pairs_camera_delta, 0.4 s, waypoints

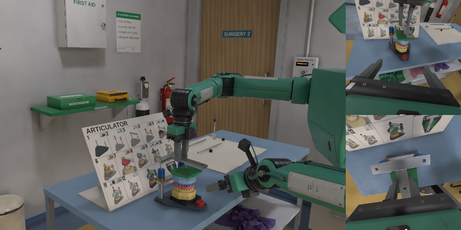R 29 149 1100, -3 98 21, 66 -14 74, 27. L 158 205 911, -43 32 84, 88 -7 47, 110. Base. Camera 540, 3 -98 -21

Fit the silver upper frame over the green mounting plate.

R: position x=+1 y=+5 z=+2 grip=-27 | L: position x=+0 y=+0 z=+0 | base forward=+0 left=+0 turn_left=+0.0
